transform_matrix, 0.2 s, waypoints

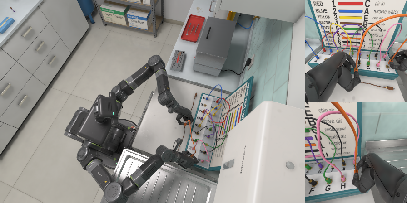R 680 3 99, 27 53 -80, 91 -41 3, 1, tips 16 35 106, 18 57 108, 7 46 62, -10 44 55, -23 42 50. L 588 155 139, 29 -52 -81, -90 -44 -3, 2, tips 17 -34 106, 19 -58 108, 6 -45 62, -10 -43 56, -22 -42 51. Base. Camera 594 -217 1222, -21 38 -90, 93 36 -7
right matrix: 0.314 0.910 0.269 0.680 0.742 -0.412 0.529 0.003 0.593 0.034 -0.805 0.099; gripper: 0.001; thumb: 0.016 0.035 0.106; index: 0.018 0.057 0.108; middle: 0.007 0.046 0.062; ring: -0.010 0.044 0.055; little: -0.023 0.042 0.050
left matrix: 0.338 -0.897 0.285 0.588 -0.732 -0.441 -0.520 0.155 0.592 -0.033 -0.805 0.139; gripper: 0.002; thumb: 0.017 -0.034 0.106; index: 0.019 -0.058 0.108; middle: 0.006 -0.045 0.062; ring: -0.010 -0.043 0.056; little: -0.022 -0.042 0.051
base: 0.000 0.000 0.000

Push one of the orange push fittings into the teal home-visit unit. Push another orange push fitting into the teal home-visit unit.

right matrix: 0.315 0.909 0.271 0.680 0.741 -0.414 0.529 0.002 0.593 0.034 -0.804 0.099; gripper: 0.000; thumb: 0.018 0.046 0.100; index: 0.021 0.046 0.100; middle: 0.007 0.046 0.061; little: -0.022 0.042 0.050
left matrix: 0.338 -0.897 0.285 0.588 -0.731 -0.441 -0.520 0.155 0.592 -0.033 -0.805 0.139; gripper: 0.000; thumb: 0.017 -0.045 0.100; index: 0.021 -0.047 0.101; little: -0.021 -0.042 0.051
